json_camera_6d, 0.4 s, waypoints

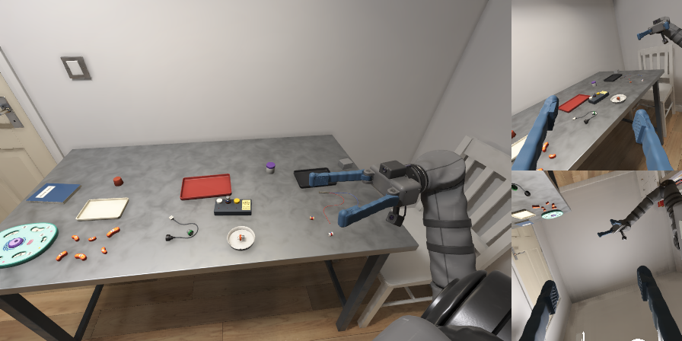R 144 51 466, -98 18 -12, 20 48 -85, 115. L -411 226 361, 63 -41 66, 69 68 -23, 109. Camera 641, 0 -80 -60
{"right": {"position": [0.144, 0.051, 0.466], "rotation": [0.094, 0.857, 0.507, 0.198, 0.483, -0.853], "gripper": 0.115}, "left": {"position": [-0.411, 0.226, 0.361], "rotation": [0.358, -0.606, -0.711, 0.691, 0.684, -0.235], "gripper": 0.109}}

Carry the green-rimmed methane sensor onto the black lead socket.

{"right": {"position": [0.047, 0.077, 0.538], "rotation": [0.297, 0.849, 0.436, 0.054, 0.441, -0.896], "gripper": 0.076}, "left": {"position": [-0.388, 0.204, 0.450], "rotation": [0.493, -0.618, -0.613, 0.572, 0.761, -0.306], "gripper": 0.077}}
